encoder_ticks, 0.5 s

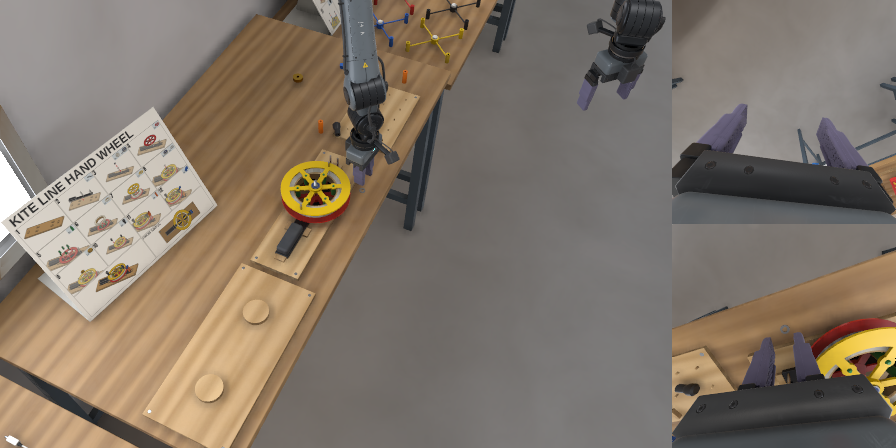R joints 28 55 -86 58 -31 -3 -128, 291 -520 862, 0 0 -100, 61 -79 0, 27. L joints 16 -10 -31 84 0 -103 32, 463 -18 1118, 0 0 -100, 0 100 0, 94. Torso joints 743. Base. Camera 1260 -938 2097, -55 20 -81, 34 94 0
2364,2676,1071,2703,1694,2014,587,27,2233,1935,1700,3006,2045,874,2415,94,743,0,0,2048

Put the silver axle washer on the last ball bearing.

2361,2656,1068,2671,1703,2024,581,27,2233,1935,1701,3006,2045,874,2414,94,743,0,0,2048
